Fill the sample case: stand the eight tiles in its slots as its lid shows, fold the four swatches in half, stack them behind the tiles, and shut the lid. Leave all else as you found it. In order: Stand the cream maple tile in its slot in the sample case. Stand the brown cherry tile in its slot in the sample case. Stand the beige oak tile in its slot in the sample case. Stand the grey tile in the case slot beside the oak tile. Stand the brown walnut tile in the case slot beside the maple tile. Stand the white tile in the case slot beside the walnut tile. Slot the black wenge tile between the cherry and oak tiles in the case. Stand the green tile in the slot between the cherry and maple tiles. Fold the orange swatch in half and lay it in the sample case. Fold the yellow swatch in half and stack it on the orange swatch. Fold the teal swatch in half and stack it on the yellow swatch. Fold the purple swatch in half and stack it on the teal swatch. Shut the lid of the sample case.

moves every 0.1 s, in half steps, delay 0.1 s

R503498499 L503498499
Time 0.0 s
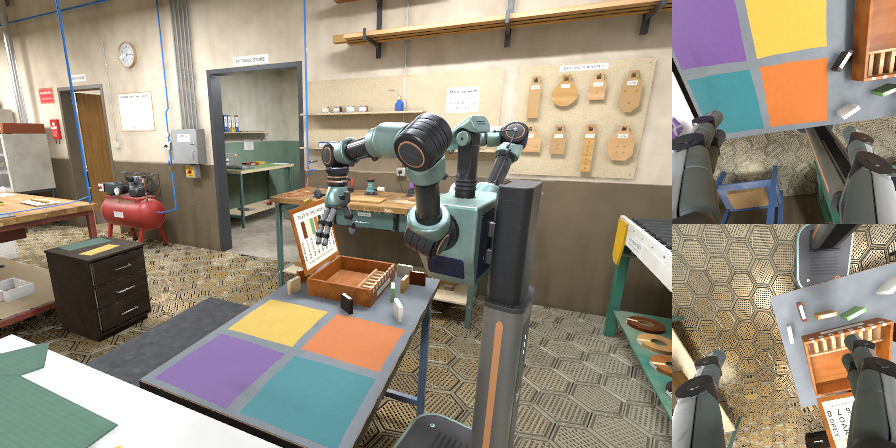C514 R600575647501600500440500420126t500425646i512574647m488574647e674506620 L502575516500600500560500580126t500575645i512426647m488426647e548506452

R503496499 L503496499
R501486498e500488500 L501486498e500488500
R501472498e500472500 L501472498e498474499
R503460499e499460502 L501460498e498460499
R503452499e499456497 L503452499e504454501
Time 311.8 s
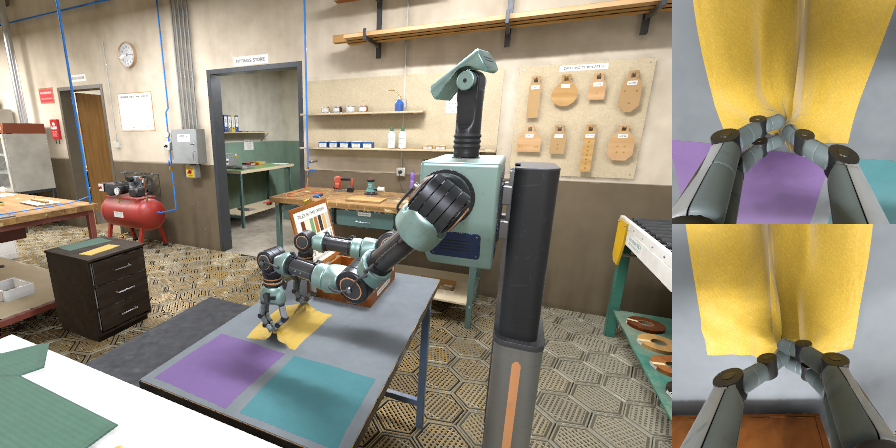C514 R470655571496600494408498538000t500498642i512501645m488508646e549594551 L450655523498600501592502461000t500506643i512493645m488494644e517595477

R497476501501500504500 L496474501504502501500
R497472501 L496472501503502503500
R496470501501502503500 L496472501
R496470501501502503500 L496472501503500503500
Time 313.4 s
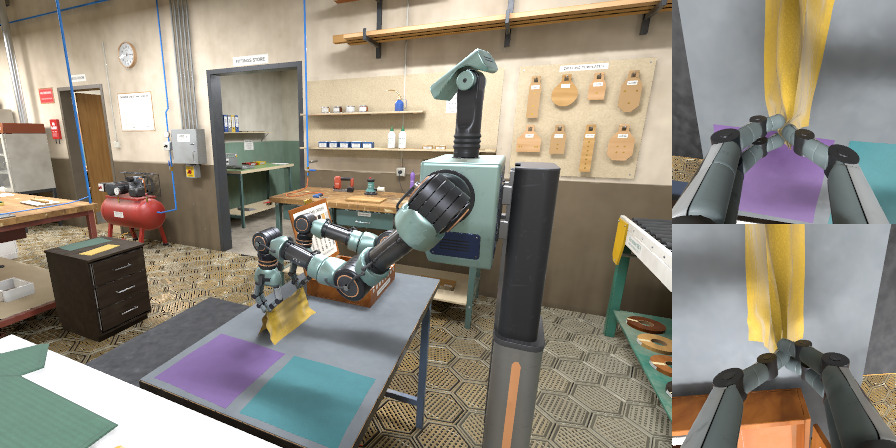C514 R467639572489599495408491539000t500498642i512501645m488508646e548593550 L446639525494600508591508460000t500506643i512493645m488494644e516593478

hold
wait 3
L503498499501500503500
hold
hold
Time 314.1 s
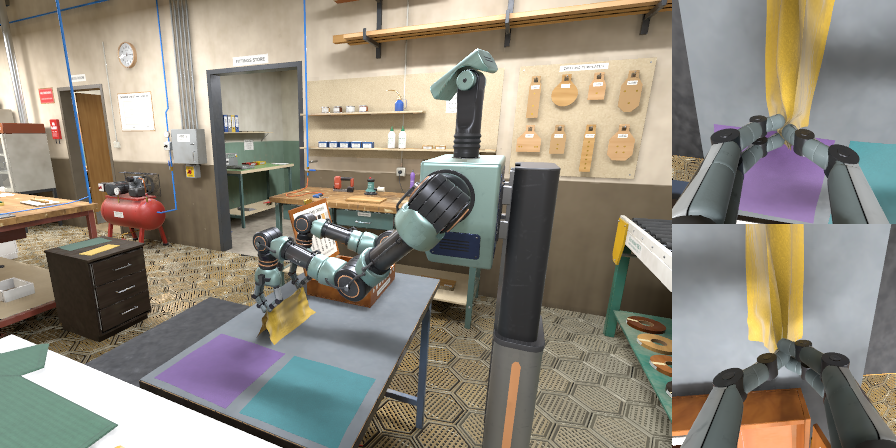C514 R467639572489599495408491539000t500498642i512501645m488508646e548593550 L446639525493599509591509460000t500506643i512493645m488494644e516594478

hold
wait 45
R502486501501500503500 L498488499
R499476502501502504500 L496476499502502501500
R497472503 L494470500503502503500
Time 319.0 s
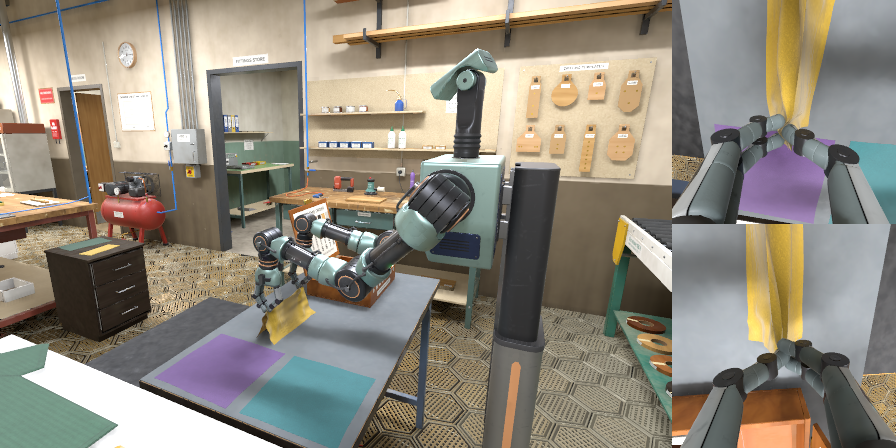C514 R467637573488599496409490539000t500498642i512501645m488508646e548593550 L445637525493599509591510460000t500506643i512493645m488494644e516593478

R499472504501500503500 L496472499
R498472506501500504500 L496472501503500503500
R498472506 L496472501504500501500
R498470506501502504500 L494472500504500501500
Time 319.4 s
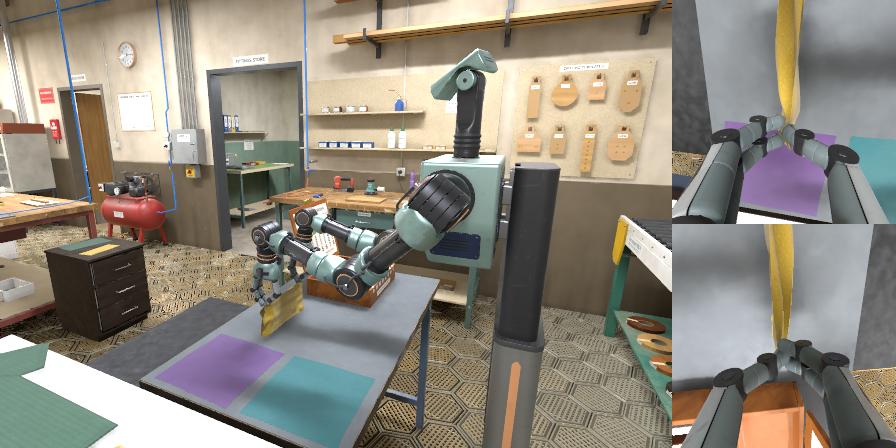C514 R466632574485599496409488540000t500498642i512501645m488508646e548592550 L444632525492599511590512459000t500506643i512493645m488494644e515592478

R499470504 L494472500503502503500
R497472503501500503500 L496470501503502503500
R497472503501500503500 L496470501504500501500
R499472504501500504500 L494470500504500501500
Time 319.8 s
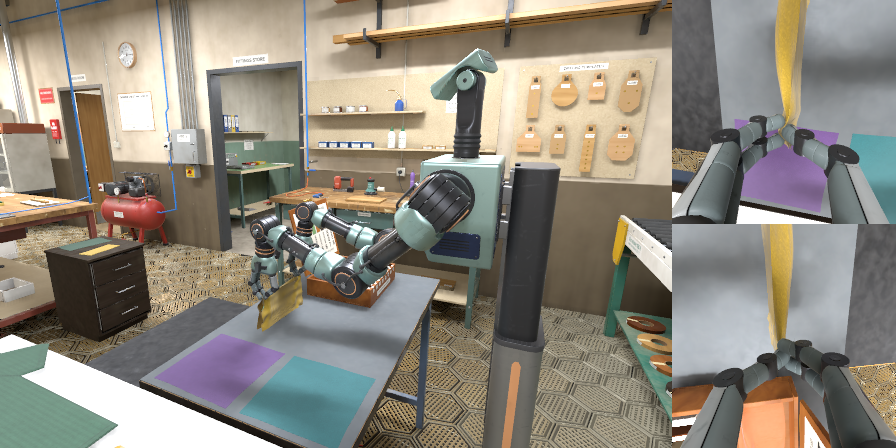C514 R464626575483598497410486540000t500498642i512501645m488508646e547591551 L442626526490599514590515459000t500506643i512493645m488494644e513591478

R499472504 L494472498503500503500
R498472506501502504500 L496474501503502503500
R496470505 L497472501503502503500
R497472503501500503500 L496472501
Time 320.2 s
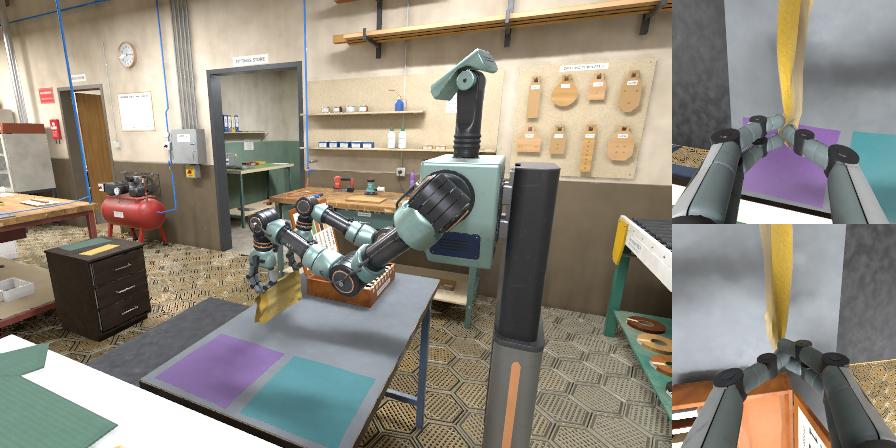C514 R464621576480598497410483541000t500498642i512501645m488507646e546590552 L441621526489598516589517459000t500506643i512493645m488494644e512590478

R497472501501500503500 L495470503504500501500
R497472501501500504500 L495472503504500501500
R497472501 L496472501503502503500
R497472503501502504500 L496470501503502503500
